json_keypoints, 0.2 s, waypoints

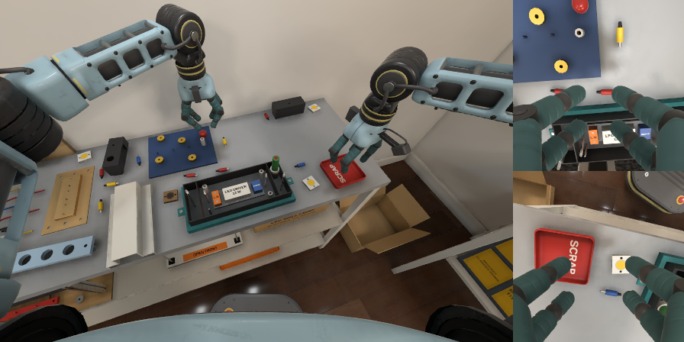R 453 -232 951, 0 0 -100, -52 86 0, 47, tips 19 -32 131, 19 32 131, -19 32 131, -19 -32 131. L 568 140 973, -1 -1 -100, 21 -98 1, 22, tips 18 19 131, 19 -19 131, -19 -20 131, -19 19 131. Base. Head 0 55. Camera 126 0 1367, 57 0 -82, 0 -100 0
{"right": {"points": [452.9, -232.1, 1071.2, 470.4, -260.7, 951.2, 435.6, -203.1, 951.3], "thumb": [18.7, -31.9, 130.9], "index": [18.6, 31.6, 130.8], "middle": [-18.6, 31.7, 130.8], "ring": [-18.6, -31.8, 130.6]}, "left": {"points": [569.2, 140.6, 1092.6, 572.9, 119.1, 972.7, 563.9, 160.5, 972.5], "thumb": [18.5, 19.3, 130.8], "index": [18.6, -19.3, 131.3], "middle": [-18.6, -19.8, 131.1], "ring": [-18.6, 19.4, 130.7]}, "base": [0.0, 0.0, 0.000], "head": [0.001, 0.961]}

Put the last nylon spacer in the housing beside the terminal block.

{"right": {"points": [453.0, -232.1, 1071.1, 470.6, -261.0, 951.1, 435.4, -202.9, 951.2], "thumb": [18.7, -32.5, 131.0], "index": [18.6, 31.8, 130.6], "middle": [-18.6, 32.0, 130.8], "ring": [-18.6, -31.7, 130.6]}, "left": {"points": [605.8, 177.9, 1061.9, 612.4, 157.3, 942.0, 599.7, 197.8, 941.9], "thumb": [18.5, 19.3, 130.9], "index": [18.6, -19.4, 131.2], "middle": [-18.6, -20.3, 131.1], "ring": [-18.6, 18.6, 130.5]}, "base": [0.1, 0.1, 0.000]}
